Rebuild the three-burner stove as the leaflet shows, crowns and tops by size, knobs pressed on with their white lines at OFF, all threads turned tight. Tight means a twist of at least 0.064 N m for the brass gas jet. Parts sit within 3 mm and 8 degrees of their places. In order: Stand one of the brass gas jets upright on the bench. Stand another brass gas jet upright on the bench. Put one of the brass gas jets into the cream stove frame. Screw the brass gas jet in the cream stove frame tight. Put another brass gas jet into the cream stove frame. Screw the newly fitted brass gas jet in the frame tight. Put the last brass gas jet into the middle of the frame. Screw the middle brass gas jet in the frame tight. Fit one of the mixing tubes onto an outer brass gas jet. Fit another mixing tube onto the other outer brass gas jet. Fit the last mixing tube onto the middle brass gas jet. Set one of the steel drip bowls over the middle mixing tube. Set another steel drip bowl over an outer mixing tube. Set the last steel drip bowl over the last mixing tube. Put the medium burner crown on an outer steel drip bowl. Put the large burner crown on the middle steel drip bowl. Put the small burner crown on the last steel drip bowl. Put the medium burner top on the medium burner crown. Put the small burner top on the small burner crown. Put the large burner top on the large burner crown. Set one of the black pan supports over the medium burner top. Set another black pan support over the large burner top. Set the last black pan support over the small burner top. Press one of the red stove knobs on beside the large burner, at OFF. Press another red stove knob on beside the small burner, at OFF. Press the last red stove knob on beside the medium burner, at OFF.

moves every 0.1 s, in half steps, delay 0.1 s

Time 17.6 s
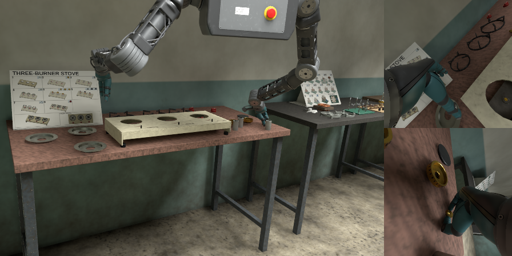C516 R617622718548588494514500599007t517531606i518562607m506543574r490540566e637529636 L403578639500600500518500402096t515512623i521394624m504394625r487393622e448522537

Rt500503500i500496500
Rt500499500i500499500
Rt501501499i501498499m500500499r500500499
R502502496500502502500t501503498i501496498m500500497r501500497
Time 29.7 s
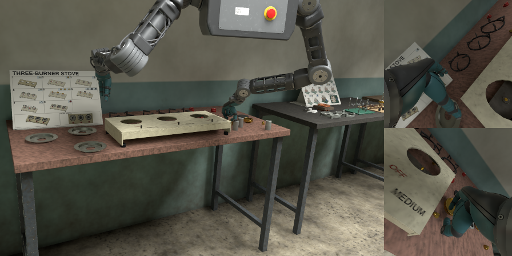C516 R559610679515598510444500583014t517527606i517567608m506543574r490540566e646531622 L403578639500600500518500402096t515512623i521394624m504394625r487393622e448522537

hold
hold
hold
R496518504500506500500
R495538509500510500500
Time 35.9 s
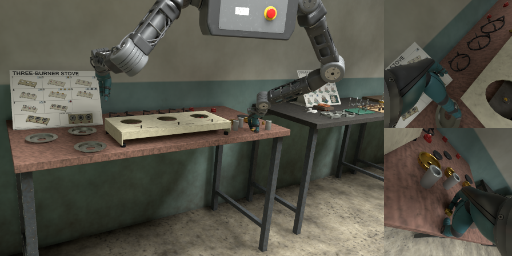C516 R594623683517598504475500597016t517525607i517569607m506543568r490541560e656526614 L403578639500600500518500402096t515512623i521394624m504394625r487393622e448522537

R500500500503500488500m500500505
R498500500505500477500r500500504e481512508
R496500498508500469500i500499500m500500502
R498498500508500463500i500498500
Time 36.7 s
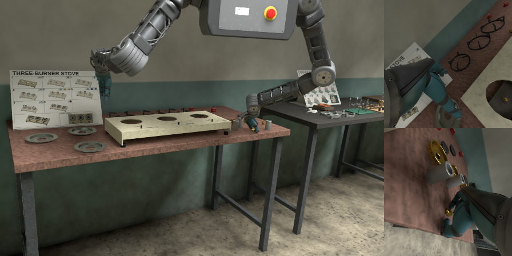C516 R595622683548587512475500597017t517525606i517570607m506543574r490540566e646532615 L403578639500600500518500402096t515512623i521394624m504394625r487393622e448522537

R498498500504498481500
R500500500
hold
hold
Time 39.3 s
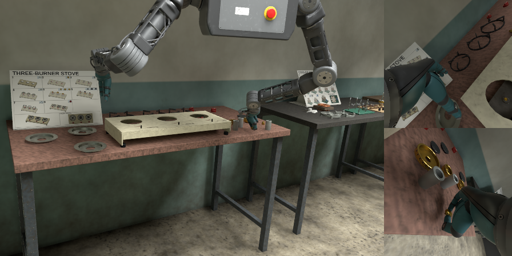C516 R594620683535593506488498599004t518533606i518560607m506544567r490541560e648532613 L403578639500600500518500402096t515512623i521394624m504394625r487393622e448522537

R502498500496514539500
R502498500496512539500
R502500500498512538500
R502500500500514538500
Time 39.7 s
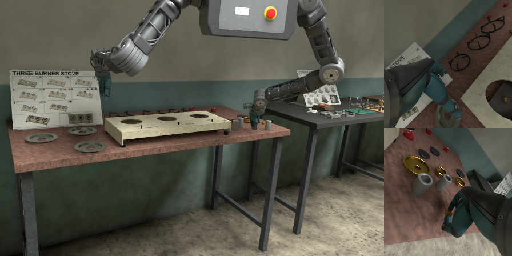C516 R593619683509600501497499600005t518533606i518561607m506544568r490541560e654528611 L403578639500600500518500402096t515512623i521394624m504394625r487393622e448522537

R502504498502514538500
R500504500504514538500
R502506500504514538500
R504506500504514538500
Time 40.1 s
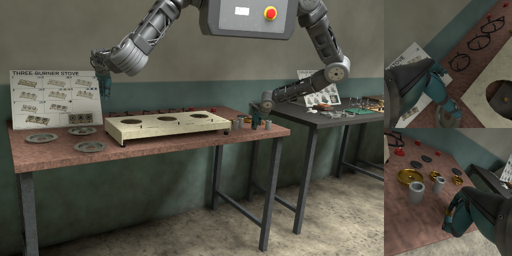C516 R592620683483599503507498600005t518533606i518561607m506544568r490541560e658526607 L403578639500600500518500402096t515512623i521394624m504394625r487393622e448522537

R502506500504512538500
R502506500504512536500
R500508500504512532500
R500516500503510526500
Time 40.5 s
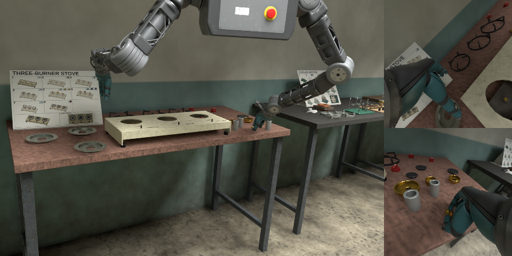C516 R592621683460591508516499599005t518533606i518561607m506544568r490541560e659526600 L403578639500600500518500402096t515512623i521394624m504394625r487393622e448522537

R498522500502506518500r500500501
R500518500i500499500r500500501
Rt500499500i500501500r500500499
Rt500496501i500504501r500500499
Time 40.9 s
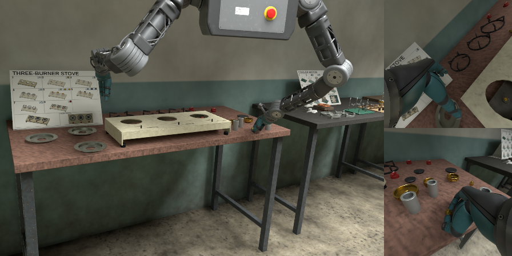C516 R591623683450586510520500598004t518533606i518560607m506544568r490541560e655529596 L403578639500600500518500402096t515512623i521394624m504394625r487393622e448522537

R500506498t499494501i499506501
Rt499492502i499509501m500499503r500499503
Rt498491503i498509501m500499505r500499505
Rt498492501i498508501m500499505r500499505
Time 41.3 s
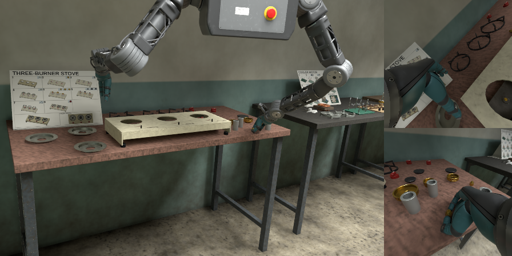C516 R591623683450586511520500598011t519528605i518566607m506544569r490541561e655529596 L403578639500600500518500402096t515512623i521394624m504394625r487393622e448522537

R500504496t497493501i498506501r500500504
R501492494m500500502e510492503
R504476496500500498500t499500501i500500501e523484505
R506466499499500492500t500505499i501495499m500500498r500500498e532478512
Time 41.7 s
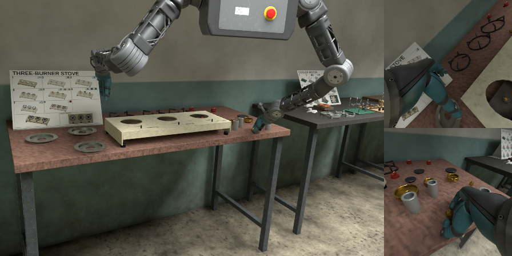C516 R592622683451586510520500598021t516522606i517573608m506543573r490540566e655529596 L403578639500600500518500402096t515512623i521394624m504394625r487393622e448522537

R510466499496500484500t501507498i501493498m500500497r500500497
R514468498495500474500t500502500i500498500m500500501r500500501
R518470496495500470500i500499500m500500502r500500502
R517474494495500472500t500498501i500502501m500500503
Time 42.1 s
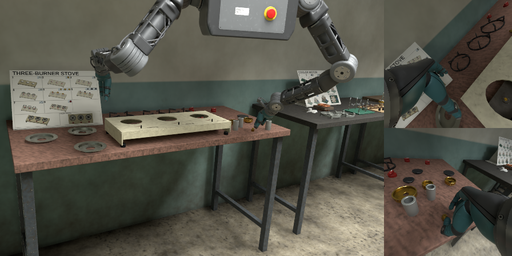C516 R595615682464593508520499598014t517526606i517568607m506543573r490540565e663523600 L403578639500600500518500402096t515512623i521394624m504394625r487393622e448522537

R515480494493500479500
R508488499496500486500
hold
hold
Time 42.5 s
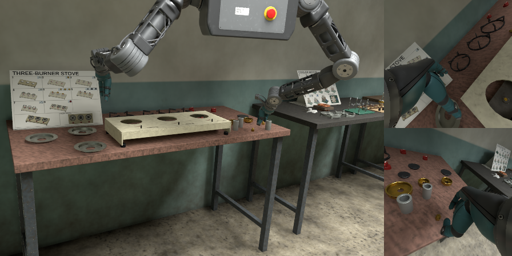C516 R597612682474596506521499598016t517525606i517569607m506543574r490541566e664521602 L403578639500600500518500402096t515512623i521394624m504394625r487393622e448522537

R500500498
hold
Lm500501500
Li498500500m500515500r500508501
Li496500500m500547485r500538496
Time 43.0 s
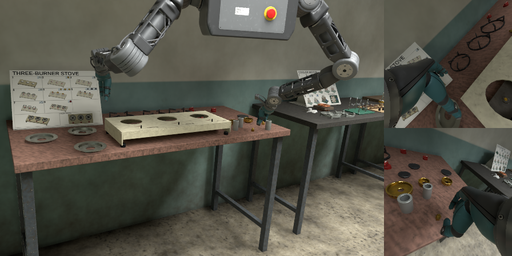C516 R597612682474596506520499598016t517525606i517569607m506543574r490541566e664521602 L403578639500600500518500402096t515512623i521394624m504394625r487393622e448522537

Li495500500m501556465r502563471
Lm502543453r502555450
Li498500500m502519463r503530453
Lr501506471
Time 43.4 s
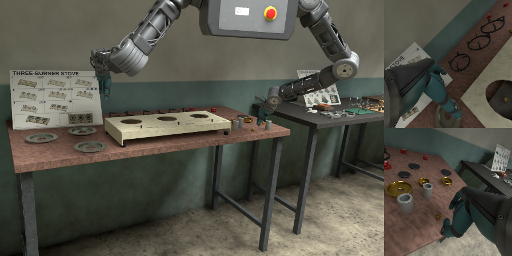C516 R597612682474596506520499598016t517525606i517569607m506543574r490541566e664521602 L403578639500600500518500402072t515512623i516396624m506455581r490460578e448522537

Lr500500490
Lr500499495
R507492509500500498500 Lt500489501i500511501
R521476524497500494500
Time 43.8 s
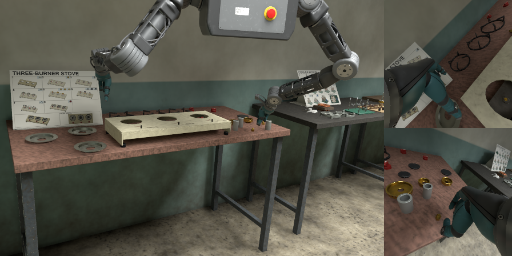C516 R597612682474596506520499598016t517525606i517569607m506543574r490541566e664521602 L403578639500600500518500402072t515512623i516395624m506457575r490460567e448522537

R535456542497500490500 Lt500487501i500513501
R547442555497500488500e533458544 Lt500490497i499513490
R549436559497498488500e534452548 Lt500488490i500513485
R553434560496500486500e531452545 Lt501487483i501511483
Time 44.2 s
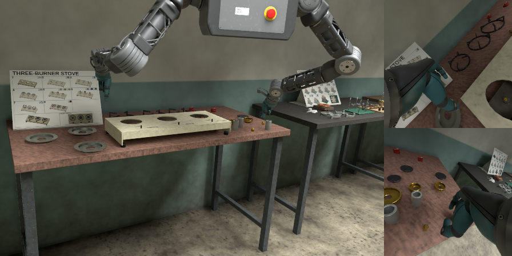C516 R605603690481598504521500598016t517525606i517569607m506543574r490541566e668517607 L403578639500600500518500402045t515496623i515415621m506457575r490460566e448522537

R553434560496500486500 Lt500491485i501509490
R551434560496500486500 Lt501489491i501511497
R552434562496500486500 Lt501489497i501506500
R551436560496500484500 Lt501491499i501505500
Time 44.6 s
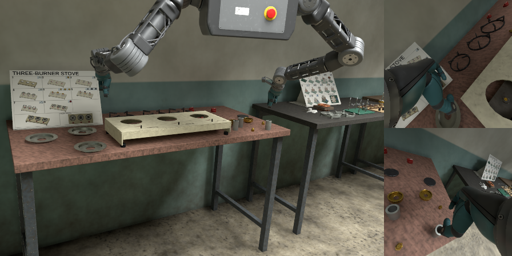C516 R615590702490599502520500598016t517525606i517569607m506543575r490541566e674507616 L403578639500600500518500402025t516482607i517428608m506457575r490460566e448522537

R549442555496500486500 Lt500499499i501502499m500500499
R540450546497500488500 Lt500496498i501508497m500500497r500500498
R528466531 Lt500501500i500501500m500500499r501500500
R512484515500500496500 Li500501500r500500501
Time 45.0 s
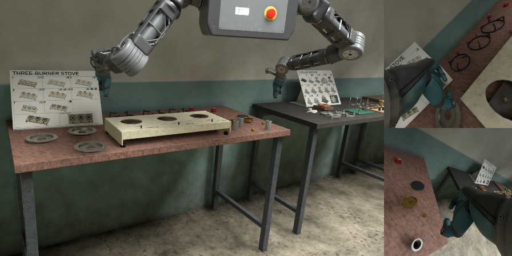C516 R625578713499600500521500598016t517525606i517569607m506543575r490541566e676501622 L403578639500600500518500402014t517474606i518434606m506457573r490460565e448522537

Lt500500501i499497502m500500502r500500501
Lm500500501
R500500500
hold
L502502504
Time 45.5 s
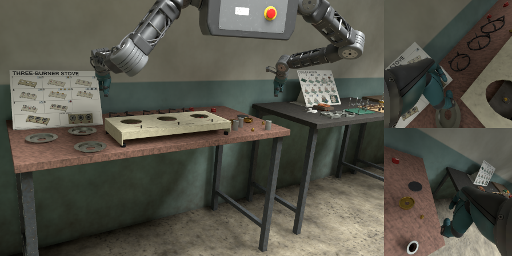C516 R625578713500600500520500598016t517525606i517569607m506543575r490541566e676501622 L403578639500600500518500402015t517474607i517432608m506457574r490460566e448522537

L511504511502502498500
L523508523504506496500
L537512538505510491500
L550514550505514489500
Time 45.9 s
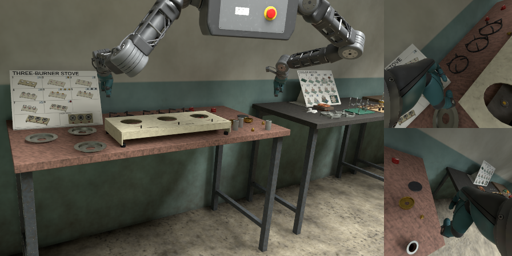C516 R625578713500600500521500598016t517525606i517569607m506543574r490541566e676501622 L406579642502600501516501401015t517474607i517432608m506457574r490460566e448523538

L566516563507516489500
L579516571509520487500
L592516580508522485500
L603512587508526485500
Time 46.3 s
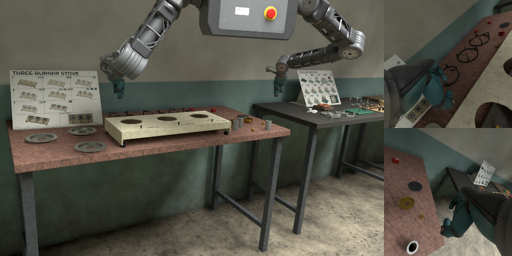C516 R626578713500600500521500598016t517525606i517569607m506543575r490541566e676501622 L420582655511599505504505400015t517474607i517432608m506457574r490460566e447526545

L613508591510528485500e494518565
L624504592512532484500e490514570
L627500590511534487500e489512576
L633496585511536487500e491510582
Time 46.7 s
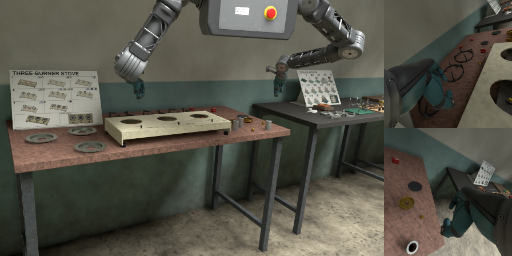C516 R625578713500600500521500598016t517525606i517569607m506543575r490541566e676501622 L443584674522597509484512402015t517474607i517432608m506457574r490460566e446530558

L636492581511538489500e490506584
L633490571509538491500e490500586
L628490563509538495500e490494588
L623490554508538497500e490486588
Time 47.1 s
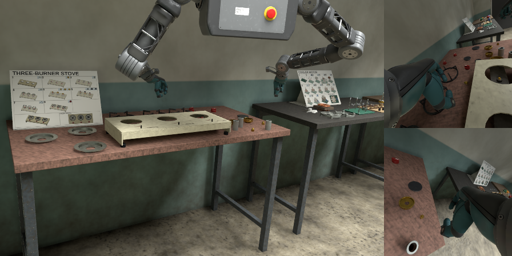C516 R625578713500600500521500598016t517525606i517569607m506543574r490541566e676501622 L470582690530595507461519410015t517474607i517432608m506457574r490460566e444532575

L614492545508538499500e490482586
L599494537506536503500e490478584
L584498528505534505500e489472580
R500500500 L569502522503532510500e489466578
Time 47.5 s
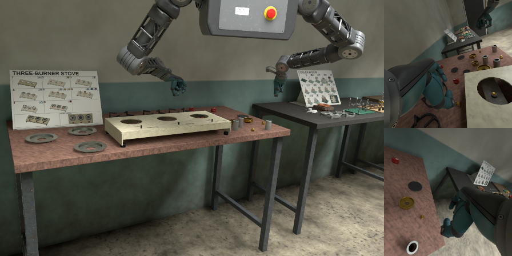C516 R625578713500600500521500598016t517525606i517569607m506543574r490541566e676501622 L492581699531595504439523424015t517474607i517432608m506457574r490460566e442528592

L552506518503530512500e490462572
L536508516504528514500e490460566
L520510514502524514500e491460561
L508512513502520516500e490458556
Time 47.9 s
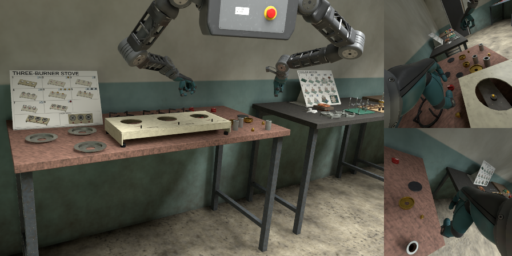C516 R625578714500600500521500598016t517525606i517569607m506543575r490541566e676501622 L501582702523597500423518439015t517474607i517432608m506457574r490460566e440521607

L495512513502518516500e490458550
L487512514502516516500e491460543
L479510513502512516500e492462537
L475508513502510516500e494464531
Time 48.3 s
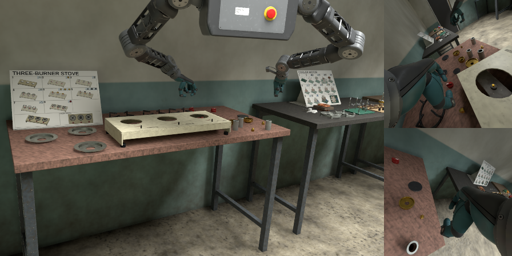C516 R625578714500600500521500598016t517525606i517569607m506543575r490541566e676501622 L499585705511599499414509449015t517474607i517432608m506457574r490460566e437511619

L473506511502508514500e495468527
L473506511501506512500e494474521
L477504509501504510500e496478517
L483502506501504506500e497484512
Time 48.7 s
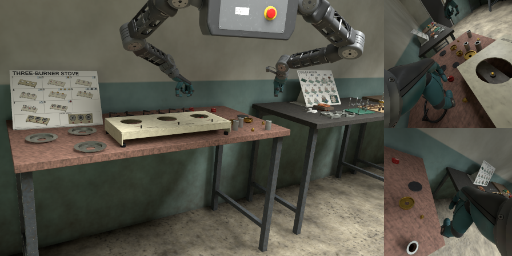C516 R625578714500600500520500598016t517525606i517569607m506543575r490541566e676501622 L494586707503600500412502453015t517474607i517432608m506457574r490460566e436506622

L488500503500502504500e497488506
hold
hold
hold
